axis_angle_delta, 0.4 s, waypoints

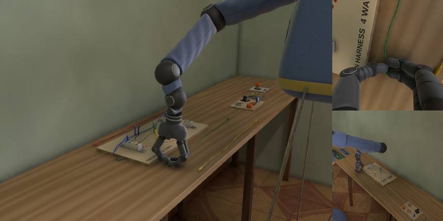R 573 21 6, 10 0 -99, -97 -20 -10, 0, tips 0 -11 159, 15 7 160, -15 11 160. Base. Camera -66 1033 604, 52 -80 -31, -84 -54 0

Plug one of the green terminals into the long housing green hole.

position: 0.0 0.0 3.6; rotation: -0.03 0.93 0.35 0.6; thumb: 0.0 0.5 -0.3; index: 0.0 -0.3 -0.2; middle: 0.0 -0.4 -0.2
base: 0.0 0.0 0.0
